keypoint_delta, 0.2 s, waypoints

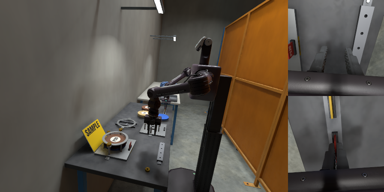R 307 586 1695, 0 100 0, -98 0 21, 2. L 88 491 896, 0 100 0, 98 0 -21, 34. Base. Camera 624, 2 25 97, 100 -7 0

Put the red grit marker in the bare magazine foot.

R500480500496500501504500499 L500500500501500500501500500 B500500500
